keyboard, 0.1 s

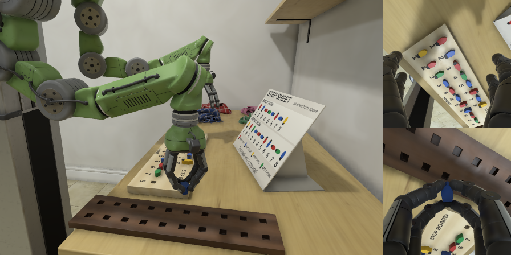R -13 287 526, 0 100 0, -96 0 -30, 5, tips 19 -10 146, 18 11 146, -18 11 146, -18 -10 146. L 53 190 1114, 0 100 0, 74 0 -68, 126, tips 18 74 147, 18 -74 147, -18 -74 147, -18 74 147. Base. Camera 379, 0 27 96, 100 -1 0

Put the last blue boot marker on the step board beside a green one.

R> a2 r1 w23 q8 x5
